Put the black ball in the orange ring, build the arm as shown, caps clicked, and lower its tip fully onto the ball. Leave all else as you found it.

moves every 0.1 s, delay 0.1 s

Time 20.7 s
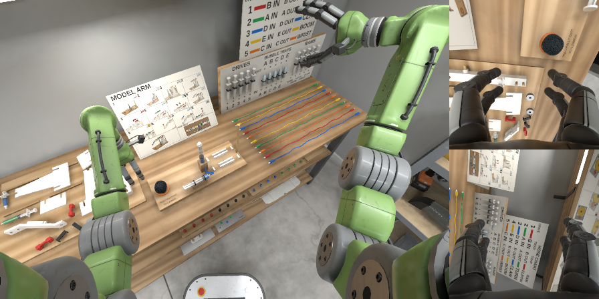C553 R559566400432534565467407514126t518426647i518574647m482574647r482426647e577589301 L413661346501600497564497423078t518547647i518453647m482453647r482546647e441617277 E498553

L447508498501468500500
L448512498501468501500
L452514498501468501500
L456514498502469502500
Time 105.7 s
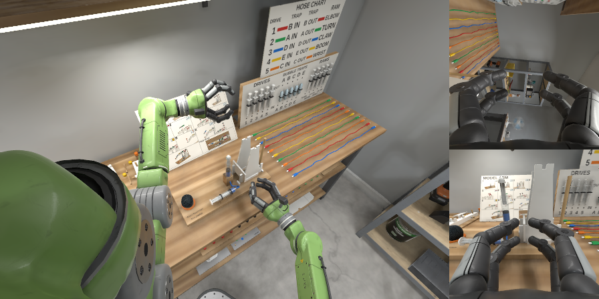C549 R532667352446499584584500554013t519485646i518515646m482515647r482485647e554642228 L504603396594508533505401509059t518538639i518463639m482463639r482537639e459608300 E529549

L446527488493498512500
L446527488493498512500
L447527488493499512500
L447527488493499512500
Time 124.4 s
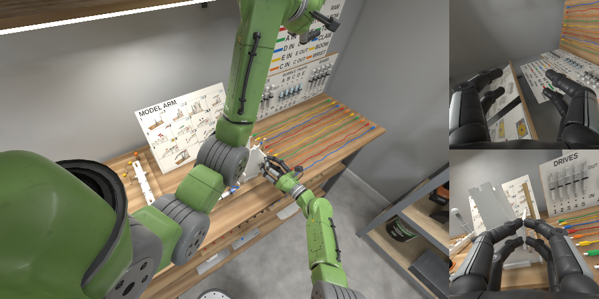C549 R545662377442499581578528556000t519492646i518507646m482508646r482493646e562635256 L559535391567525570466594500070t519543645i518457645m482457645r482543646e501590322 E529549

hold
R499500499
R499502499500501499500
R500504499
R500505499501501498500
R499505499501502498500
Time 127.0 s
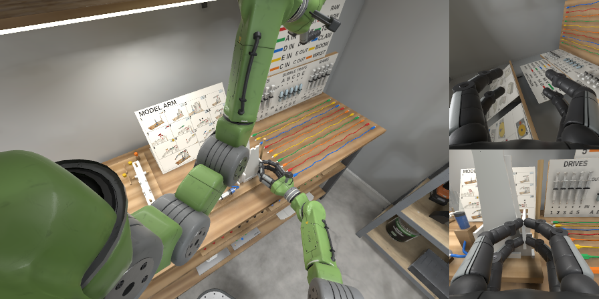C549 R542671378444503583583500556000t519492645i518507646m482508646r482493646e561636258 L559535391567525570466594500070t519543645i518457645m482457645r482543646e501590322 E529549

hold
R501500497
R502500495
R502499495
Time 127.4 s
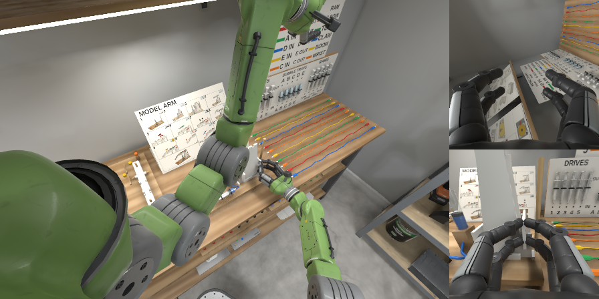C549 R541671379444503583583500556000t519492645i518507646m482508646r482493646e561635259 L559535391567525570466594500070t519543645i518457645m482457645r482543646e501590322 E529549

R503500494501500501500
R502500495
R500500498
R498501501
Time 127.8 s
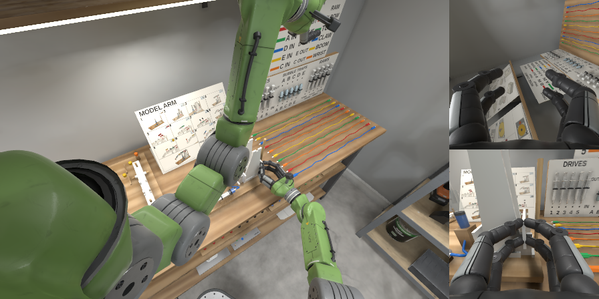C549 R543671377444501583583500556000t519492645i518507646m482508646r482493646e561636257 L559535391567525570466594500070t519543645i518457645m482457645r482543646e501590321 E529549

R497501502
R499501501501500500500
R501502499502500501500
R501503497
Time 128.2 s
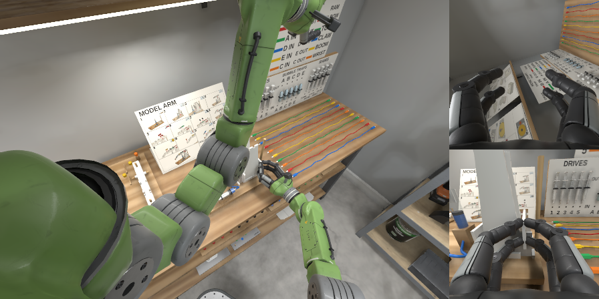C549 R542672378444501583583500556000t519492645i518507646m482508646r482493646e561635260 L559535391567525570466594500070t519543645i518457645m482457645r482543646e501590322 E529549

R501504497
R500504498
R500504498
R500505498
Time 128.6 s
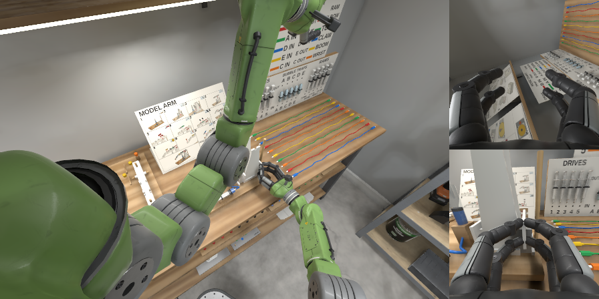C549 R542674378444499583583500556000t519492645i518507646m482508646r482493646e562635261 L559535391567525570466594500070t519543645i518457645m482457645r482543646e501590322 E529549

R500505499
R499503499
hold
R500501498
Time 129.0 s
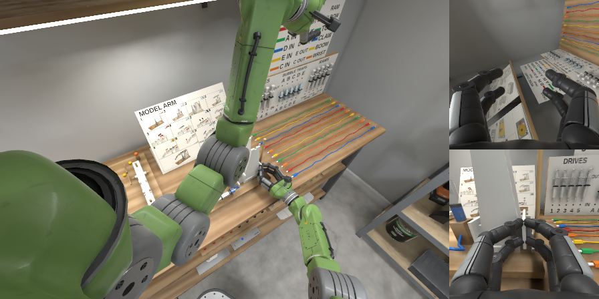C549 R542676378444499583583500556000t519492645i518507646m482508646r482493646e562634263 L559535391567525570466594500070t519543645i518457645m482457645r482543646e501590322 E529549

hold
Rt500531479i500459468m500457467r500543466
Rt500516492i500477488m500476488r500524487
Rt500499500i500499500m500499500r500501500
Ri500501500m500501500r500499500
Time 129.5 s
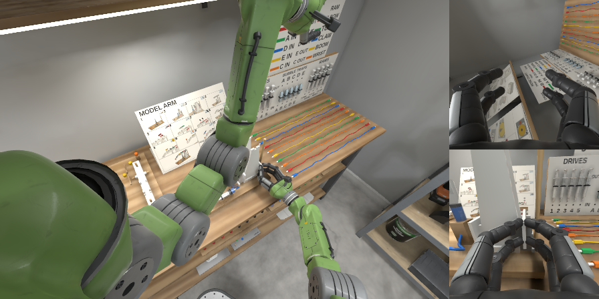C549 R542676378444499583583500556000t519492646i518508646m482508646r482492646e562634263 L559535391567525570466594500070t519543645i518457645m482457645r482543646e501590322 E529549

Rt500499500i500501500r500499500
Rt500499499i500501499m500501499r500499499
Rt500498499i500502499m500502499r500498499
Rt500497499i500503499m500503499r500498499
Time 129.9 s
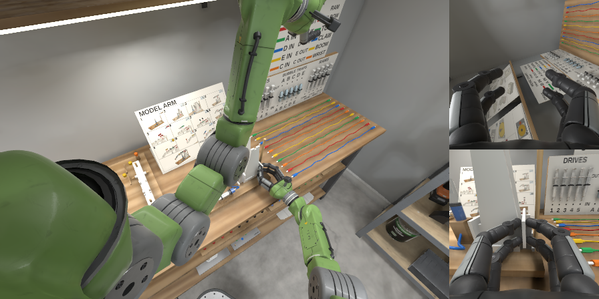C549 R542676378444499583583500556005t519489646i518510646m482510646r482490646e562634263 L559535391567525570466594500070t519543645i518457645m482457645r482543646e501590322 E529549

Rt500498500
Ri500503501m500503501r500497501
Rt500499501i500503501m500502501
hold
Rt500499501m500501500
Rr500499500
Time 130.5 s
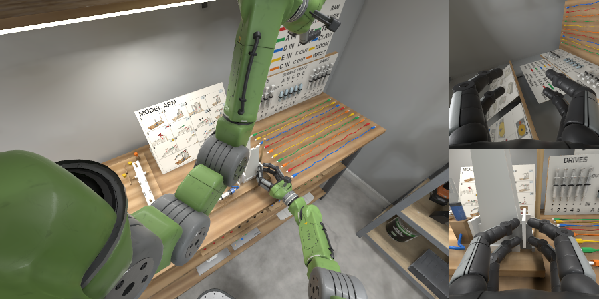C549 R542676378444500583583500556013t519486646i518514646m482514646r482486647e562634263 L559535391567525570466594500070t519543645i518457645m482457645r482543646e501590322 E529549

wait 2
Lt500503501i500498501m500498501r500502501
Lt500511503i500490502m500490502r500510502
Lt500521503i500479503m500479503r500521503
Lt500524501i500474501m500474501r500526501
Lt500520499i500479499m500479499r500521499
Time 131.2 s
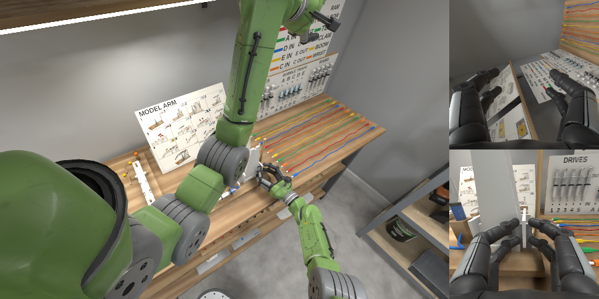C549 R542676378444500583583500556013t519485647i518515646m482515646r482485647e562634263 L559535391567525570466594500092t519554648i518447648m482447648r482553648e501590322 E529549

Lr500511498
hold
hold
R501498497 L497502498499500501500t500499500
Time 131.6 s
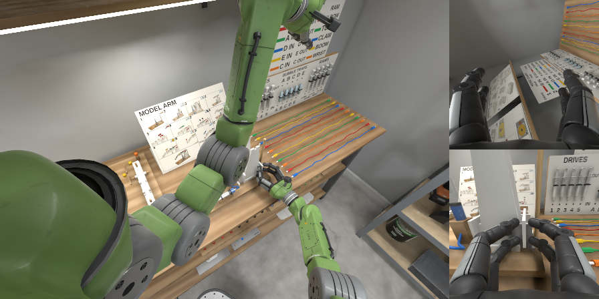C549 R542676378444500583583500556013t519485647i518515646m482515646r482485647e562634263 L559535391567525570466594500126t519574647i518426647m482426647r482574647e501590322 E529549

R507494486 L481517499496500505500t500493500i500506500m500506500r500494500
R515488475 L463532500493501510500t500488500i500512500m500512500r500488500
R520479468501500499500 L454538499492501512500t500489500i500511500r500489500
R523468468503501497500 L452539499492501512500t500492499i500510499m500510499r500490499
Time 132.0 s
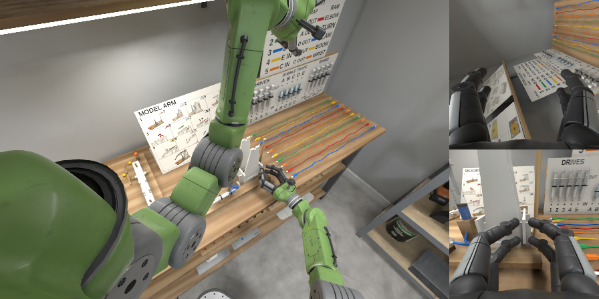C549 R545674372444500583583500556013t519485647i518515646m482515646r482485647e561638254 L551542391565533568459591495119t519567647i518432647m482433647r482568647e495592321 E529549

R529461476505502490500 L452541500491502512500t500494499i500511499m500510499r500489499
R535456485507502484500 L454541501490502513500t500495500i500511500m500511500r500489500
R539453491507503481500 L455541503490502513500t500494500i500512500m500512500r500488500
R540453493507503479500e503496497 L455542503490502513500t500493500i500513500m500512500r500487500e477506498
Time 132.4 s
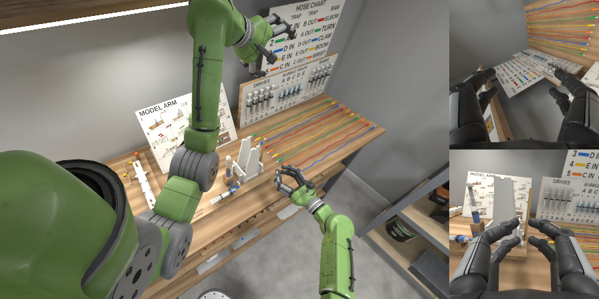C549 R559659363446503584583485553013t519485647i518515646m482515646r482485647e562640241 L531560392559552561443581485095t519557647i518446646m482446646r482554646e484597321 E529549

R540453492508502478500e505497500 L454542501490502513500t500492500i500512500m500512500r500488500e478506497
R539453492507502478500 L453540500491502513500t500492500i500512500m500512500r500488500
R539452492507501478500 L453540500491502513500t500492500i500511500m500511500r500489500
R539452491507501479500e510493507 L454541501490502512500t500491500i500505500m500505500r500495500e483497489
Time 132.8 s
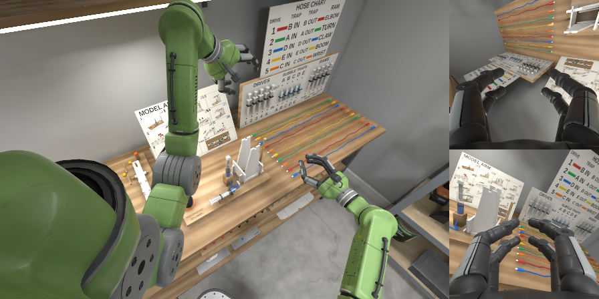C549 R576638359452510587575453547013t519485647i518515646m482515646r482485647e565638239 L511579392550570551429567477072t519548647i518460647m482460647r482539647e473599318 E529549

R539453491506501479500e510497505 L455541501490502512500t500491500i500504500m500505500r500496500e484492485
R539453492505500478500e512496508 L455541500490502512500t500489500e486491487
R539452493505499478500e514493510 L455541500490502512500t500498499i500506499m500506499r500494499e488496494
R539453493504499478500e516490510 L455541501491502512500t500499500i500501500m500501500r500499500e489498498
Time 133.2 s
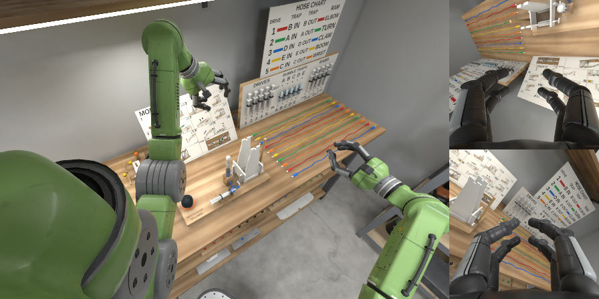C549 R593618356458516589556427540013t519485647i518515646m482515646r482485647e573634244 L491597393538584539418550472054t519537647i518467647m482467647r482533647e466597312 E529549

R539453493504499478500e516489510 L455540502491502512500t500499500i500501500m500501500r500499500e490498501
R540452493503498478500e517488509 L455540501490503512500t500493499i500505499m500505499r500495499e491498504
R540452492502497478500e519485510 L455540500490503511500t500498500i500499500m500499500r500501500e491498505
R540451492502497477500e520482510 L455540501491502511500t500499500e491500507
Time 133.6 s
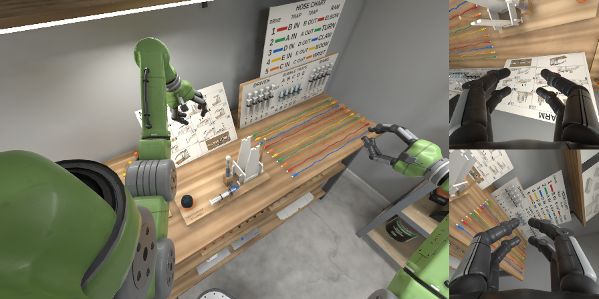C549 R610599353465523591529410534013t519485647i518515646m482515646r482485647e586626251 L471616393524594524410531469048t519533646i518470646m482470646r482530646e461597312 E529549

R539452492502497477500 L455541501491502512500
R539453492501497478500 L455540501490503512500
R537455492502497479500 L457539501491503511500
R532461492502498481500 L461535501492502510500
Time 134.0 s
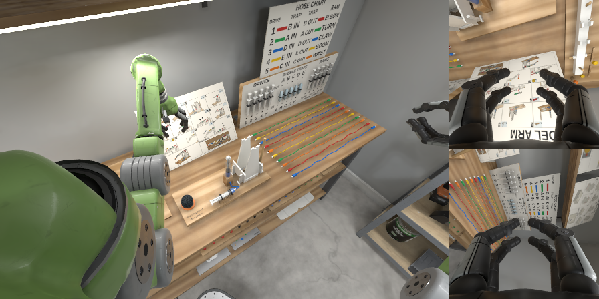C549 R628578350470530590496405531013t519485647i518515646m482515646r482485647e601610257 L451634393509599508405511470048t519532646i518469646m482469646r482531646e456598317 E529549

R518475494501499489500 L476521500495501506500
L492506499
hold
R500499498
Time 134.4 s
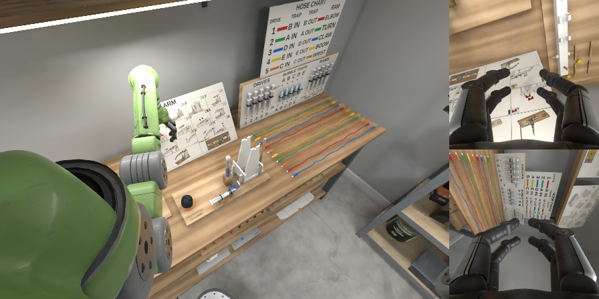C549 R636567348473534590478407529013t519485647i518515646m482515646r482485647e609600258 L439644393501600499404501472048t519532646i518468646m482469646r482531646e453601320 E529549

Re489487493
hold
R500500499
R500501499 L500499500
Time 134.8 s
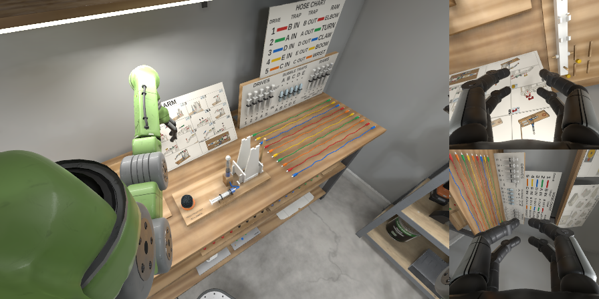C549 R636567348473534590478407529013t519485647i518515646m482515646r482485647e608600259 L440644393500600500404500472048t519532646i518468646m482469646r482531646e454602320 E529549

R500500499 L500499500
Re489487494
R500499498500500499500
Re489487493
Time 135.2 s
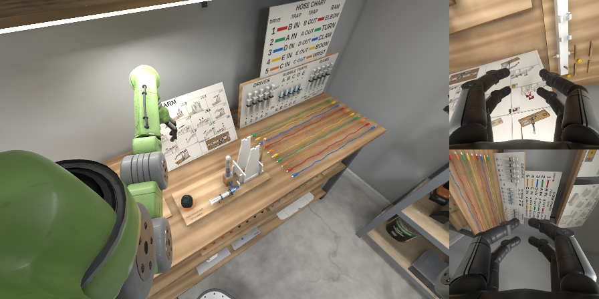C549 R637568348473534590478407529013t519485647i518515646m482515646r482485647e608600259 L440644394500600500404500472048t519532646i518468646m482469646r482531646e454601320 E529549

hold
R499499499
B500498505
B500491518
B501481536
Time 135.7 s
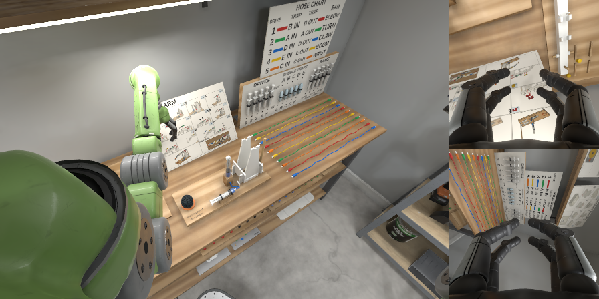C549 R637568348474534590478407529013t519485647i518515646m482515646r482485647e609600259 L440644394500600500404500472048t519532646i518468646m482468646r482531646e454601320 E529549

B502473551
B502469559
B502469559
B501473552
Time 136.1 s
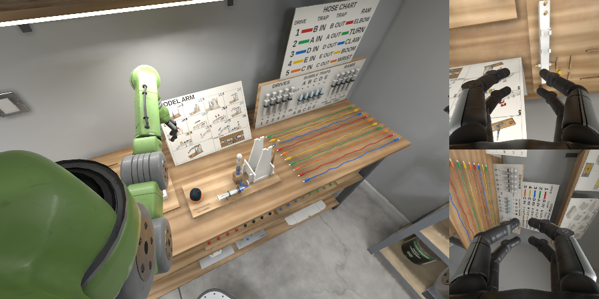C549 R637568348474534590478407529013t519485647i518515646m482515646r482485647e609600258 L440644394500600500404500472048t519532646i518468646m482468646r482531646e455601320 E529549

B501480539
L497501501500500500500 B501489521
hold
hold
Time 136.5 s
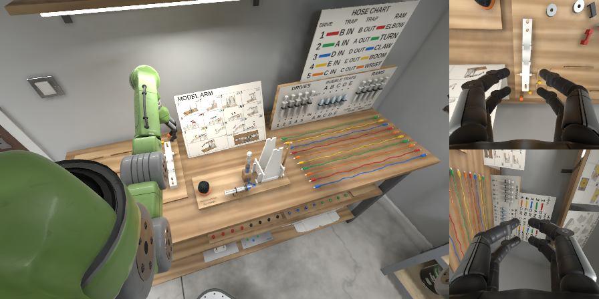C549 R636568349473534590478407529013t519485647i518515646m482515646r482485647e607600260 L439644394500600500404500472048t519532646i518468646m482468646r482531646e452602321 E529549

hold
hold
hold
hold
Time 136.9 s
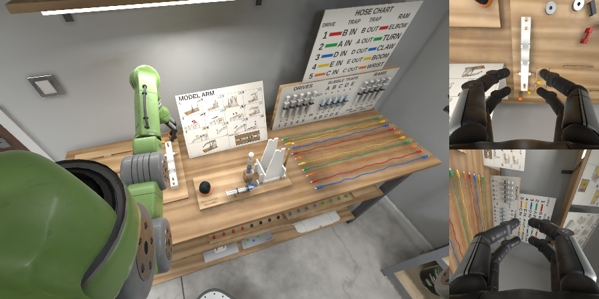C549 R637567348474534590478407529013t519485647i518515646m482515646r482485647e609600258 L440644394500600500404500472048t519532646i518468646m482468646r482531646e454602320 E529549

hold
L500500499
hold
hold
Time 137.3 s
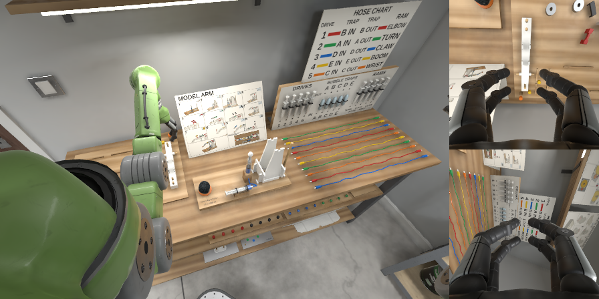C549 R637568348473534590478407529013t519485647i518515646m482515646r482485647e608600259 L440644394500600500404500472048t519532646i518468646m482468646r482531646e453602321 E529549

L499511498
L500530497499499500500
L500545497
L499550498
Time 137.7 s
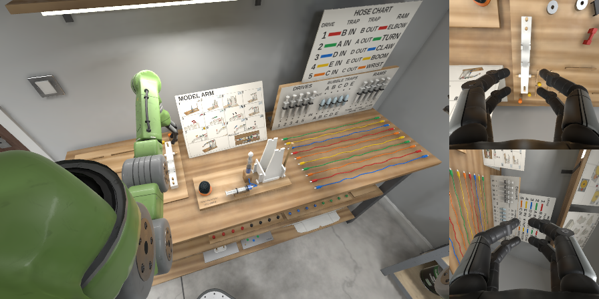C549 R637568348474534590478407529013t519485647i518515646m482515646r482485647e608600259 L440650394500600499404500471048t519532646i518468646m482468646r482531646e454605320 E529549

L498547498
L498539498502500500500
L498527498
L499516498
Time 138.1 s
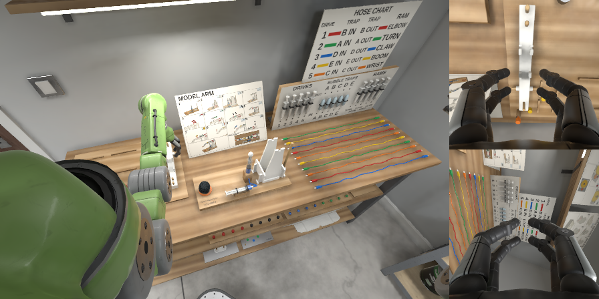C549 R637568348474534590478407529013t519485647i518515646m482515646r482485647e608600258 L439670393500600499404500471048t519532646i518468646m482468646r482531646e454615318 E529549

L500507498
L501502499
L500501499
hold
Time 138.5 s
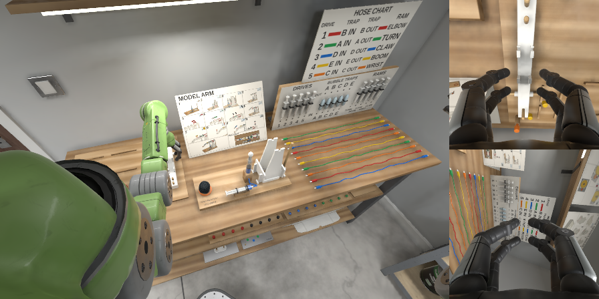C549 R637568348474534590478407529013t519485647i518515646m482515646r482485647e608600259 L439675393500600500404500471048t519532646i518468646m482468646r482531646e454617317 E529549

hold
hold
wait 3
L500498498
hold
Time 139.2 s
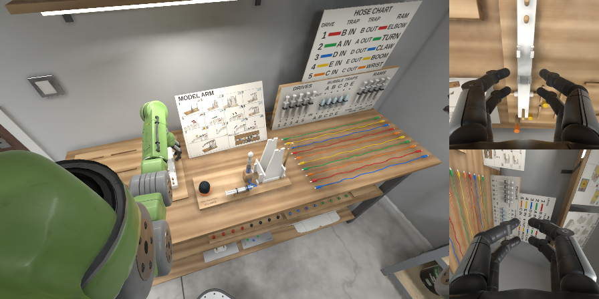C549 R637568348474534590478407529013t519485647i518515646m482515646r482485647e608600259 L439675393500600500404500471048t519532646i518468646m482468646r482531646e454617317 E529549

hold
L500502499
L500511498
L499520498
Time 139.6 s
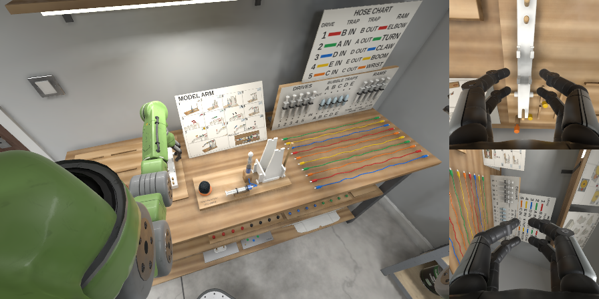C549 R637568348474534590478407529013t519485647i518515646m482515646r482485647e608600259 L439676393500600500404500471048t519532646i518468646m482468646r482531646e454618317 E529549

L500524498
L500522498
L500513498
hold
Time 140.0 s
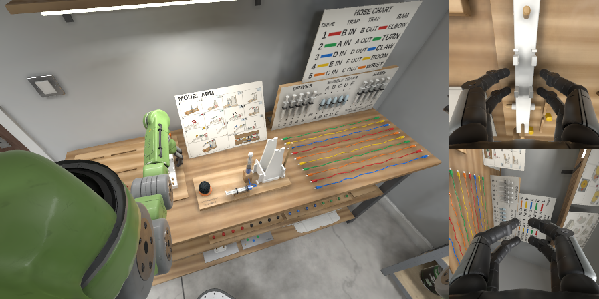C549 R637568348474534590478407529013t519485647i518515646m482515646r482485647e608600259 L439686392500600499404500471048t519532646i518468646m482468646r482531646e454621317 E529549

hold
hold
Lt500495500i500505500m500505500r500495500
Lt500489500i500511500m500511500r500489500
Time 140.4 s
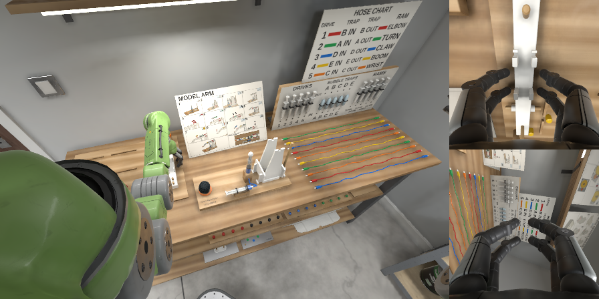C549 R637568348474534590478407529013t519485647i518515646m482515646r482485647e608600259 L439686392500600500404500471048t519532646i518468646m482469646r482531646e454621317 E529549

Lt500489500i500511500m500512500r500489500
Lt500492500m500508500
Lt500491497i500513496m500513496r500487496
Lt500479491i500530486m500531486r500469486
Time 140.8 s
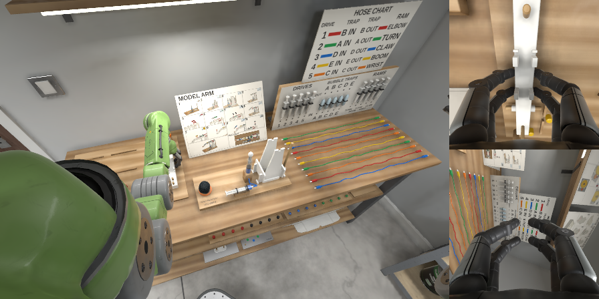C549 R637568348474534590478407529013t519485647i518515646m482515646r482485647e608600259 L439686392500600500404500471027t519521646i518479646m482479647r482521646e454621316 E529549

Lt500468482i500545472m500545471r500455472
Lt500467481i500546470m500546469r500454470
Lt500468482m500545470
Li500545471
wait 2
L500482498
L500464495501502501500
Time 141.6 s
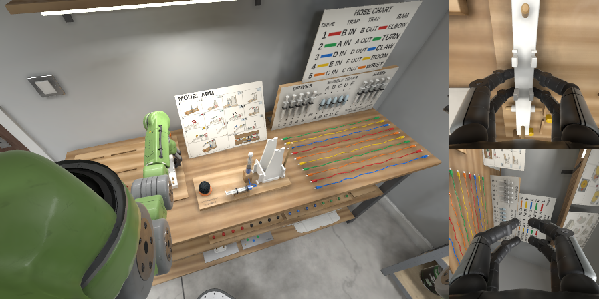C549 R637568348474534590478407529013t519485647i518515646m482515646r482485647e608600259 L439686392500600500404500471023t519519645i518480645m482480646r482519645e454621316 E529549

L500453484504507503500
L503450472507513505500
L511447468507516506500e512506466
L520446471506517507500
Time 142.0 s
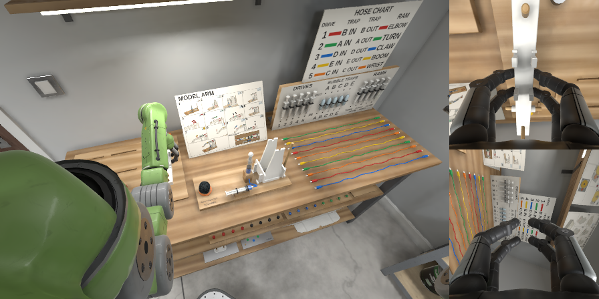C549 R637568348473534590478407529013t519485647i518515646m482515646r482485647e608600258 L439668386496600507402498481023t519519645i518480645m482480646r482519645e456621307 E529549

L530449481504517507500
L538452490503517506500
L545455497502516505500
L549459501500515505500
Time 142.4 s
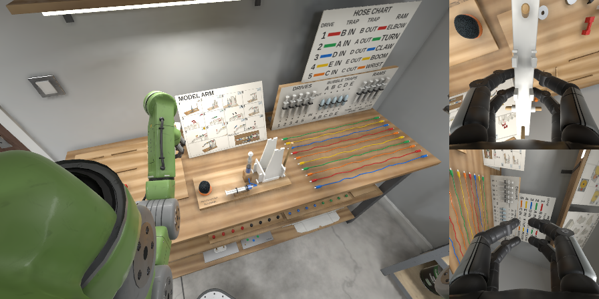C549 R637568349473534590478407529013t519485647i518515646m482515646r482485647e608600259 L452646379489598518401488505023t519519645i518480645m482480646r482519645e462619299 E529549

L551463503499515505500
L553465505499515504500
L555468506499515503500
L556471507499516503500
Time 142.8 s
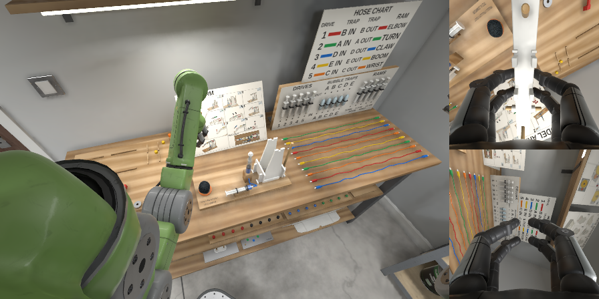C549 R637568348474534590478407529013t519485647i518515646m482515646r482485647e608600259 L474630380486597520406480527023t519519645i518480645m482480646r482519645e471608301 E529549

L558476507498518503500
L559481506497519503500
L560487503497522502500
L561494499496525502500
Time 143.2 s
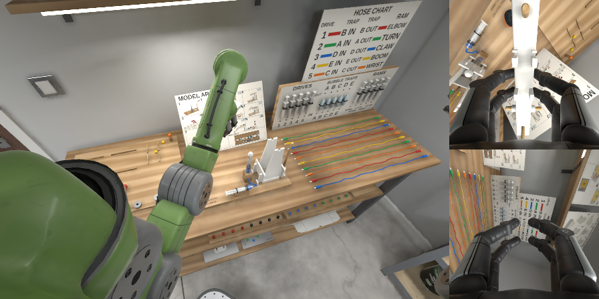C549 R637568348474534590478407529013t519485647i518515646m482515646r482485647e608600259 L499619384486597521417477551023t519519645i518480645m482480646r482519645e482596308 E529549

L558506492495529502500
L553517486495532501500
L543525481496531500500
L530527479497527500500
